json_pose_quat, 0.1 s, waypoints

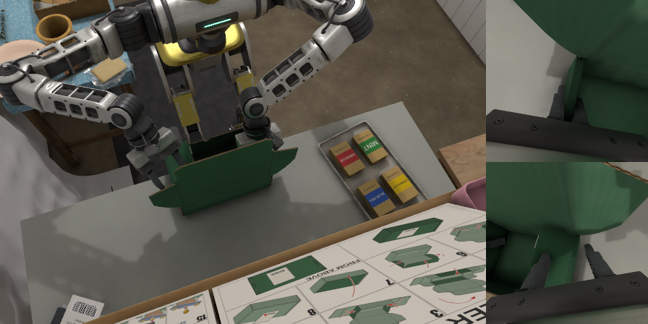R 449 -241 917, 56 23 -79, 37 -93 0, 60. L 463 -8 826, 45 -1 -89, -2 -100 0, 9. Base. Camera 859 -236 1821, -39 17 -90, 37 93 1
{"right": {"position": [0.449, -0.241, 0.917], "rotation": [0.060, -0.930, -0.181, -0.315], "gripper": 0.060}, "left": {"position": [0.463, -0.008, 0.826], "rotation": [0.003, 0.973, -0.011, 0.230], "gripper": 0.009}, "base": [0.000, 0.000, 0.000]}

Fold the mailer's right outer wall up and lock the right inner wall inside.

{"right": {"position": [0.451, -0.231, 0.899], "rotation": [0.030, -0.952, -0.104, -0.286]}, "left": {"position": [0.461, -0.008, 0.812], "rotation": [0.007, 0.971, -0.020, 0.239], "gripper": 0.000}}
